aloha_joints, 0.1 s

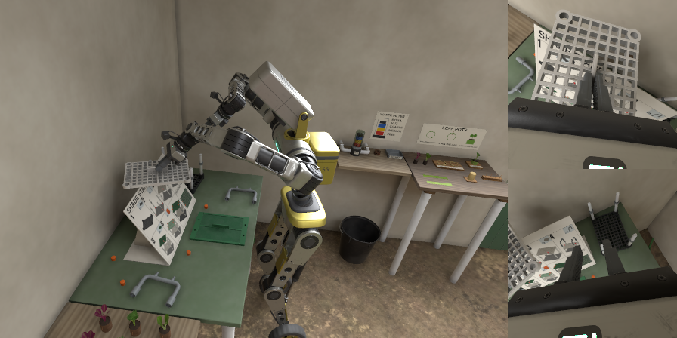R joints 123 46 -91 132 78 -107 -75, 407 -205 407, 64 -32 -70, -44 -90 0, 33. L joints 123 8 -119 87 -102 64 -89, 586 22 342, 70 9 -71, 13 -99 0, 5. Torso joints 464. Base. Camera 397 1143 1073, -14 -82 -55, -99 12 6
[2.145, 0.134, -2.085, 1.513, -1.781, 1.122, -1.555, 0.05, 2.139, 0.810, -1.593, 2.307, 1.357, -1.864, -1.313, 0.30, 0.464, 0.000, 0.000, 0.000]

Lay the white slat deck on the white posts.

[2.147, 0.138, -2.084, 1.518, -1.783, 1.120, -1.557, 0.00, 2.140, 0.809, -1.592, 2.307, 1.358, -1.865, -1.312, 0.30, 0.464, 0.005, 0.000, -0.121]
